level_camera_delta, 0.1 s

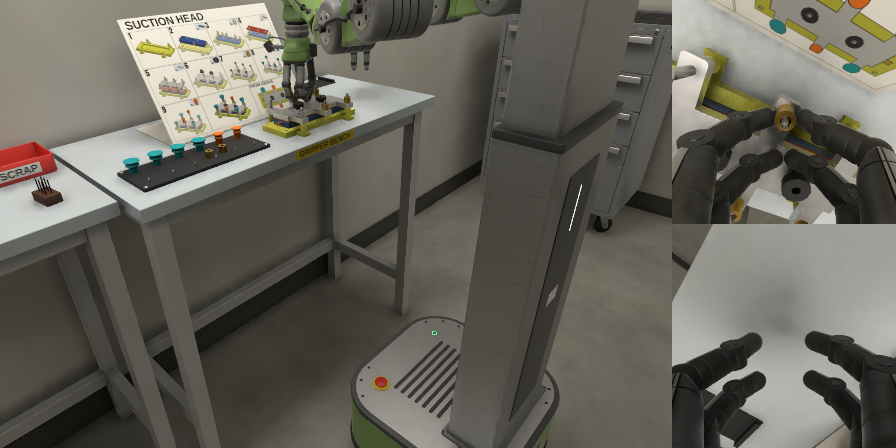R 66 304 1454, 0 100 0, -6 0 -100, 33, tips 19 -24 147, 18 25 147, -18 24 147, -18 -24 147. L -100 339 1236, 0 100 1, 32 -1 95, 15, tips 18 16 147, 18 -15 146, -18 -8 144, -18 8 144. Base. Camera 1258, -1 51 86, 100 2 0

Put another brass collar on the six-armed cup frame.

R500500500500500500499i500500500m500500500r500500500 L500501500500500500510t500505500i500493501m500492501r500508501 B500500500
